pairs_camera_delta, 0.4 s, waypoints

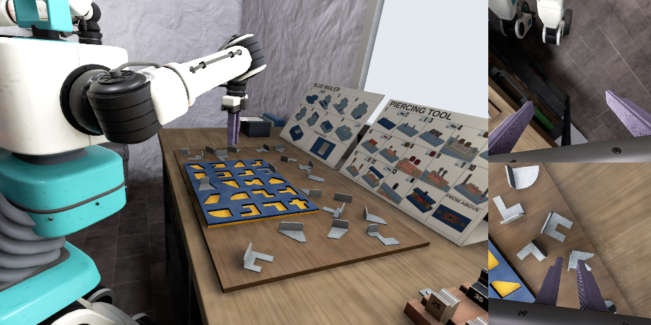R -42 -79 1004, -8 93 36, 35 -31 88, 24. L -492 -216 910, -8 93 37, -98 -15 16, 128. Base. Camera 350, 8 -93 -36

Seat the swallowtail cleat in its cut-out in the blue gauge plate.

R: position x=-2 y=+19 z=+7 rotation rx=+0.1 ry=+0.0 rz=+0.0 | L: position x=+0 y=+0 z=+0 | base forward=+0 left=+0 turn_left=+0.0
